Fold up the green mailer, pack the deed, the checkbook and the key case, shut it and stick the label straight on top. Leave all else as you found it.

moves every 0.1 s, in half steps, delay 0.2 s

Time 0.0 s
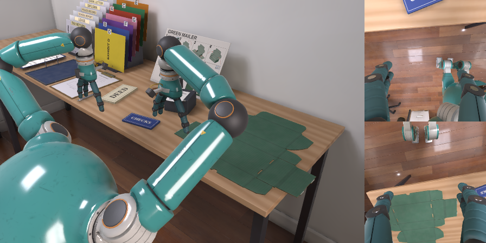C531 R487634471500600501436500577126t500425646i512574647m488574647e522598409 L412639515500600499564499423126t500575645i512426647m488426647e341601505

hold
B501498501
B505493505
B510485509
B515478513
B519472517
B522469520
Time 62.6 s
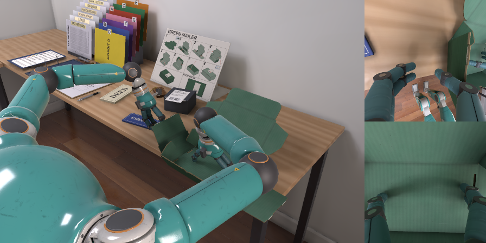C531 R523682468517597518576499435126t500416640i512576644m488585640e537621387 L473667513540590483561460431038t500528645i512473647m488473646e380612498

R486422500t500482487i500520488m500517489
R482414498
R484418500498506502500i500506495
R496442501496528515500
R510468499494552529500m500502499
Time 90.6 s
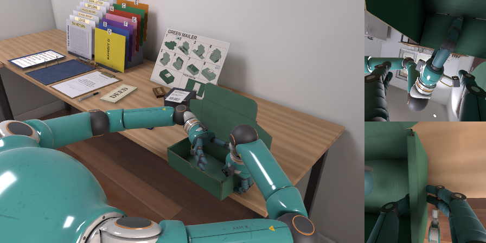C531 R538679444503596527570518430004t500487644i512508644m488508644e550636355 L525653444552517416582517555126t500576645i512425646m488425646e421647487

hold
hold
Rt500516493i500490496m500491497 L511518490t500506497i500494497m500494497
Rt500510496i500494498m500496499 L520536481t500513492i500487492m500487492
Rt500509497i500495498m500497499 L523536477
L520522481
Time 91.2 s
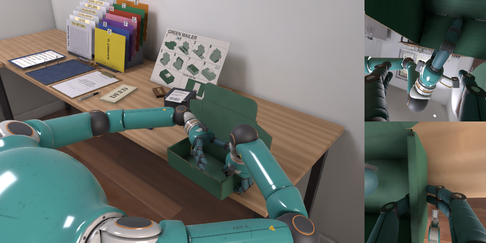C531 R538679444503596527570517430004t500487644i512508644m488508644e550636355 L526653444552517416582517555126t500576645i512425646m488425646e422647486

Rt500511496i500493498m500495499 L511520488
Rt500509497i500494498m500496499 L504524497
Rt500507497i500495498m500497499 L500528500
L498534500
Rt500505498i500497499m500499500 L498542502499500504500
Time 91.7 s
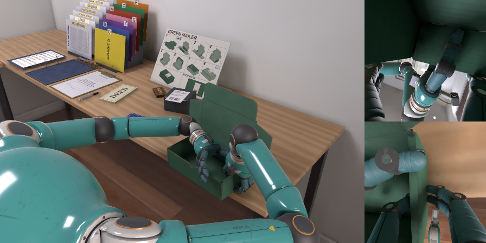C531 R538679444503596527570518430005t500486645i512509645m488509645e550636355 L530661440552517416582516554126t500589637i512413638m488412638e425651483

Rt500505498 L498548502
L498546502
Rm500498500 Lt500501499
Rt500507498i500496499m500497500
Rm500497499 Lt500502499
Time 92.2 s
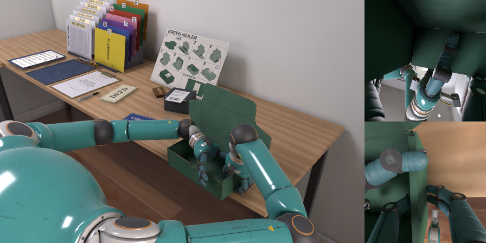C531 R538679444503596527570517430006t500486645i512509645m488509645e550636355 L530663440553516417583509555126t500588637i512412638m488412638e425653482

Rt500505498i500497499m500498499
Rt500501499i500499499m500499499 L498542502
Rt500499500i500501500m500501500 L499546504t500502499
L499550504
L497554504
hold
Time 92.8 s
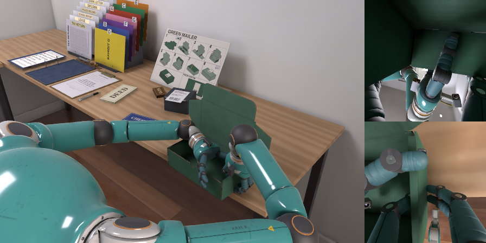C531 R538679443503596527570517430008t500485646i512510645m488510645e550636355 L530664440554517417583507555126t500588637i512412638m488412638e425653482

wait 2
L499550504
Rt500500499
R504504503
Ri500499499
R504504503 Lt500502498
hold
Rt500501500
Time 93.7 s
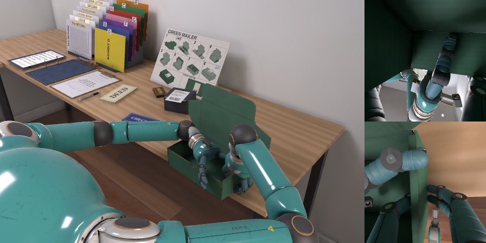C531 R538679443503596528570518430009t500484645i512510645m488510645e550636355 L530664440554516417583504555126t500589637i512412638m488412638e425654481

Ri500499500
Rt500499500i500504502m500498501 L499538504t500495505i500509506m500509506
L499516504t500491507i500512508m500512508
Rm500502501 L499494504t500489507i500512507m500512507
Rt500509497i500495498m500496498 L500474500t500485506i500513504m500513504
Rt500517493i500488495m500489495 L487454510501502520500t500486505i500513502m500513502
R500500500t500522489i500483493m500484492 L471434536523500523500i500507501m500507501
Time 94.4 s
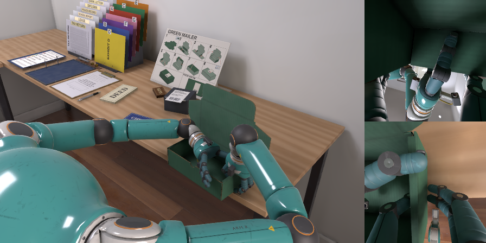C531 R538679444503596527570518430011t500483645i512513646m488510647e550636355 L530663440554518418583508556126t500586640i512420644m488420644e425652482

R505502507t500519490i500486494m500484492 L458430560542500529500i500505500m500506500
R515504522i500486494m500484492 L453442571548502530500t500497501i500503500
R522504531500498500500t500519491 L458462578550502528500t500497500
R527502533 L465484587550502526500t500496500
R527502533500498500500 L470498591550502526500t500496500
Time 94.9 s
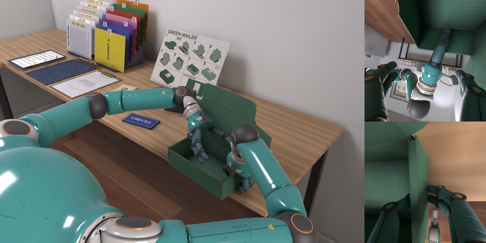C531 R540680446503596527570517430004t500488644i512509645m488509645e550636357 L522649451546548425580512558117t500570646i512436647m488436647e421629491

R527504535 L472506591550502528500t500497501i500503501m500503501
R525504535500498500500 L474508588552502527500t500498500i500500499m500499500
R525504533 L474510588552502525500t500497500i500502500m500502500
R525504533 L479508569539500521500t500500499i500499499m500499499
R527504535500498500500 L490506534520500511500m500499500
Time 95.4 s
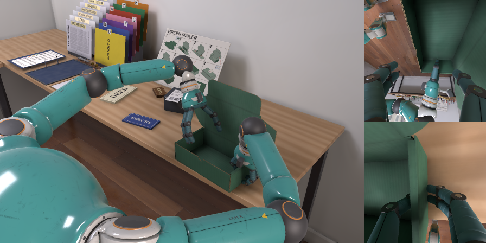C531 R547680455502596527571517432004t500488644i512509645m488509645e547635365 L513648475529585457579504561110t500565646i512438647m488438647e423610490

R522504527 L499504508
R510504515 Li500499500
R503504504
hold
hold
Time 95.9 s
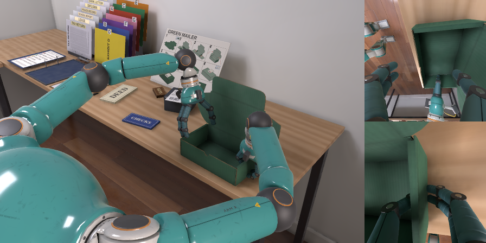C531 R552679462502596527572517433004t500488644i512509645m488509645e545634373 L510650485521594473579500561111t500565645i512437646m488437647e425605488

hold
hold
L500502498
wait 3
Rt500510496i500493498m500492497 L457504526
R500498500t500501500i500499500m500499500 L414508552
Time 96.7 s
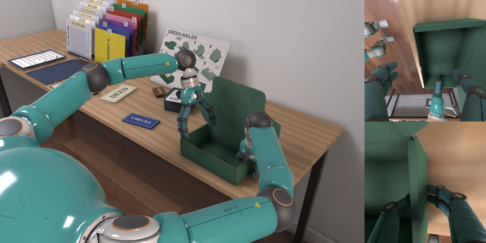C531 R552679462502596527572517433004t500488644i512509645m488509645e545634373 L510650485521594473579500561111t500565645i512436646m488437647e425605488

R498462500t500499500i500502500m500502500 L392510565
R498422498t500498500i500503500m500503500 L393508563500502500500e401496527
R497398496t500497499i500503499m500503499 L397508560506514503500
R494402489498504502500t500492500i500509500m500510500 L397508560513526506500
R480434454491520509500t500486500i500512501m500514500 L397510560517532508500
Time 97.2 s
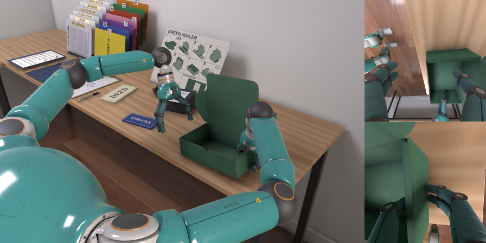C531 R552669462502596527572517433010t500485645i512512645m488512646e545630373 L487652498521594473580499560111t500565645i512436646m488437647e406606495

R463468416482538519500t500488501i500511502m500511501 L397508560517532508500
R455488393477546525500t500495501i500507501 L397508558517534508500
R453490391475548528500e524494436 L399508558519534508500
R453490393475548526500i500502500e521484435 L397508560519534508500
R453490391475548526500e520468425 L395510560517534508500
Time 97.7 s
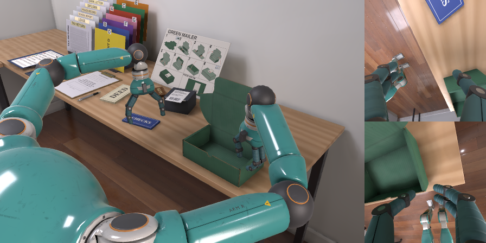C531 R544656444495599516548516414036t500472646i512524646m488525646e549623366 L459654514509598484594497533111t500565645i512436646m488437647e387605497

R455490391475548528500e517470417 L397508560517534508500
R455490389475548528500e513480414 L403508555517532508500
R453490391475548528500 L440504534511520505500
R453490391475548528500
R455490391475548528500 L502500500
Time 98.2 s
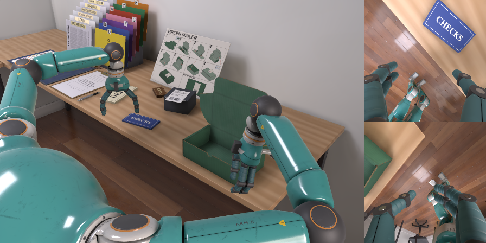C531 R531653414476597502504503400036t500473646i512526646m488525646e554617345 L432657530500600499600500504111t500565645i512436646m488437647e369604494

R455490391475548528500
R455490389475548528500
R456490397477544525500 L500500500
R471494435484528516500
R489498477493512507500
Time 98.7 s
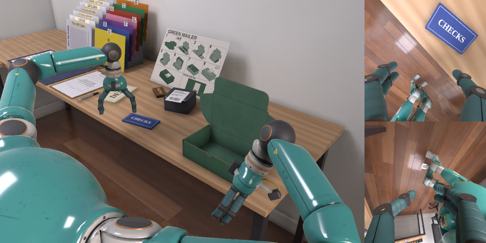C531 R520650388455589498467481408036t500473646i512526646m488525646e551611316 L432657530500600500600500503111t500565645i512436646m488437647e367603494

hold
R500502500500500502500
hold
hold
hold
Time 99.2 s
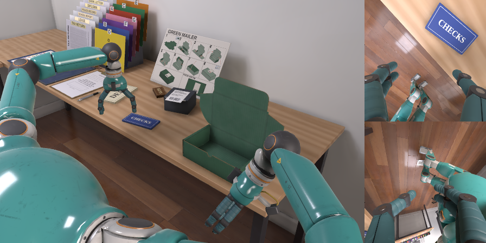C531 R516649380448586498457472414036t500473646i512526646m488526646e547607307 L432657530500600500600500503111t500565645i512436646m488437647e367603494

hold
R500500500
R498498498 L500498500
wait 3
B502501500
B511503500
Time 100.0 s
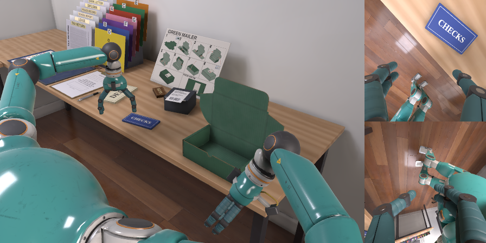C531 R515649380448586498457472414036t500473646i512526646m488526646e547606307 L432656530500600500600500503111t500565645i512436646m488437647e367603494

L500502502 B524506501
B536510502
B547514502
B555516502
B560517502
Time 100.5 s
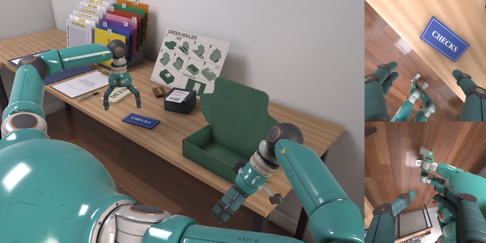C531 R521649390448586498457473414036t500473646i512526646m488526646e551606315 L436656541500600500600500503111t500565645i512436646m488437647e371603502

B561517502
B559517502
B555516502
B547514502
B537511502
